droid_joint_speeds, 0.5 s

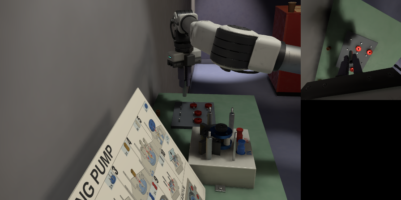R joints -11 103 91 84 77 90 -19, 728 -299 965, -1 0 -100, -81 -59 0, 13. Torso joints 621. Base. Camera 645 715 1348, 19 -90 -40, -98 -18 -5

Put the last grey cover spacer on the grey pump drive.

[-0.58, 0.15, -0.25, 0.54, -0.18, 0.08, -0.01, 1.00, 0.000, 0.000, 0.000, 0.000]
